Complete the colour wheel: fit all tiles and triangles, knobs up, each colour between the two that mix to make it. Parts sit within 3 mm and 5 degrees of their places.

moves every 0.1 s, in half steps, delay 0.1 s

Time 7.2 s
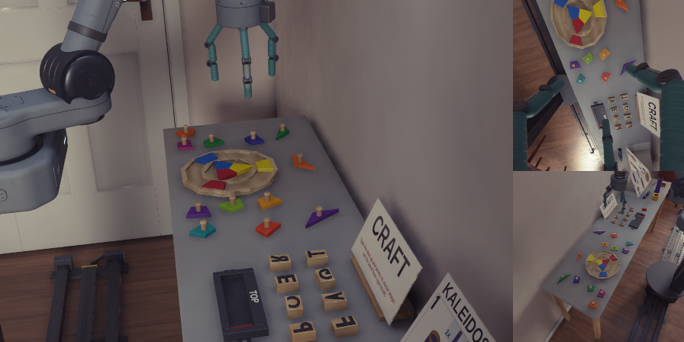C526 R481631626501600505582496557128e435540588

hold
B500503500
B500511500
B500523500
B500534500
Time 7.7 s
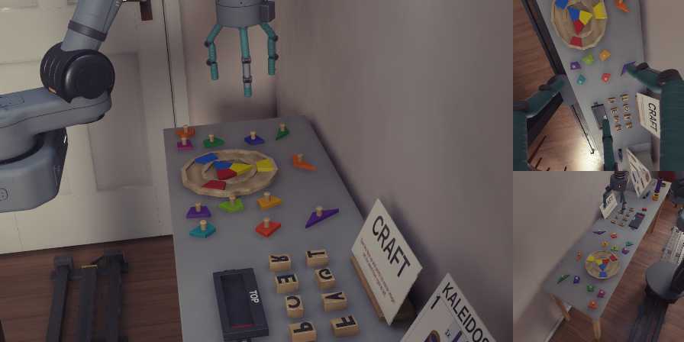C526 R481631628501600506582496557128e435540590

B500544500
B499552500
B499558500
B500562501
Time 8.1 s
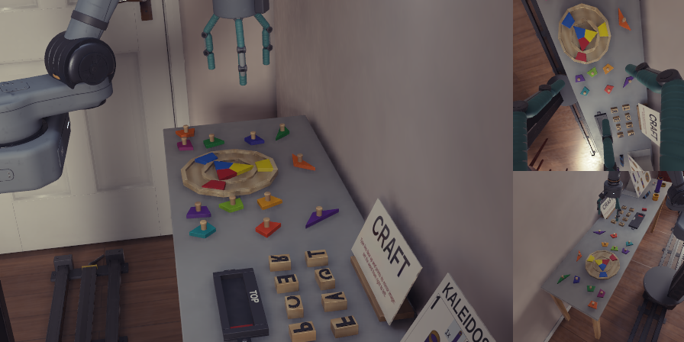C526 R478631649501600505582496557128e433540608

B500565501
B500567500
B500564500
B499561500
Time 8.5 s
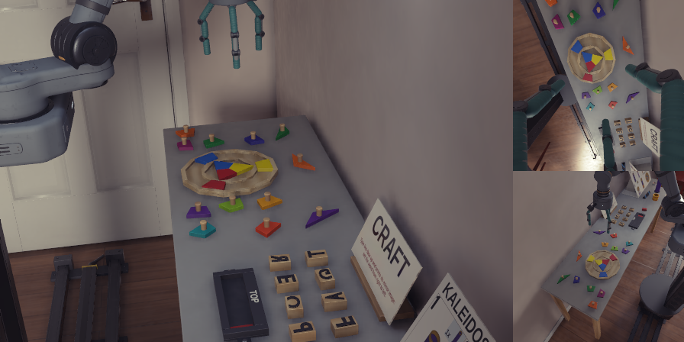C526 R474631677501600505582496557128e429540636

B499555500
B500549500
B500540501
B500530501
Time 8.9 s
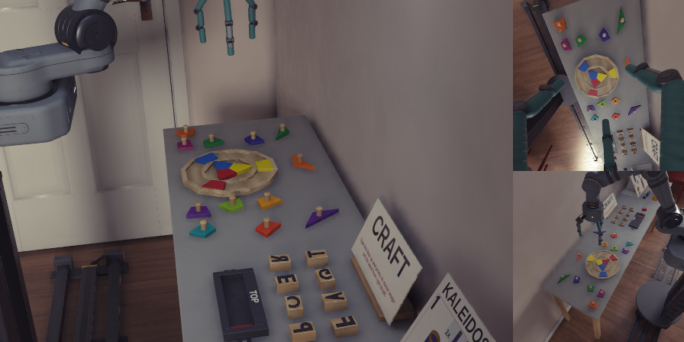C526 R471631701501600505582496557128e426540660

B500519500
hold
hold
hold
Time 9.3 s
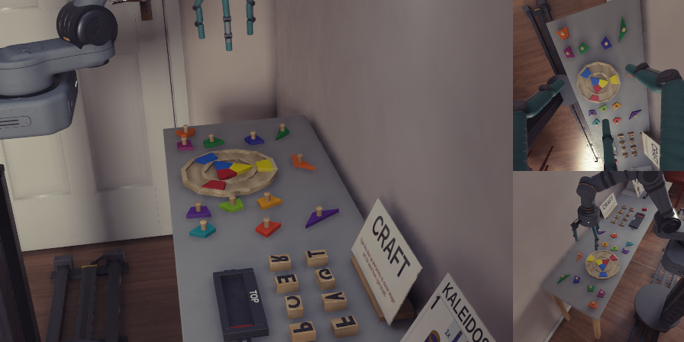C526 R470631708501600505582497557128e425540670

hold
hold
hold
hold
